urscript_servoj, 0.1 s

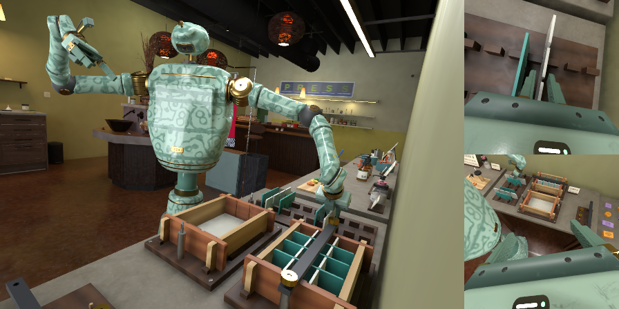R joints 73 58 -37 114 -90 96 -68, 396 -169 1329, 8 78 -62, 98 4 19, 110. L joints 31 78 -68 70 102 -97 2, 190 665 896, -54 25 -81, 42 91 0, 24. Torso joints 444. Base. Camera 1113 422 1245, -97 -18 -18, -20 98 10
servoj([1.2665, 1.0123, -0.6443, 1.9928, -1.5696, 1.6766, -1.1818]) # right
rq_move(0) # right
servoj([0.5427, 1.3633, -1.1863, 1.2267, 1.7742, -1.6894, 0.0409]) # left
rq_move(200) # left
set_torso([0.444])
set_base([0.000, 0.000, 0.0000])

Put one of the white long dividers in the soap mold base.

servoj([0.5432, 1.3608, -1.1860, 1.2230, 1.7739, -1.6900, 0.0396]) # left
rq_move(255) # left
set_base([0.000, 0.000, -0.0003])
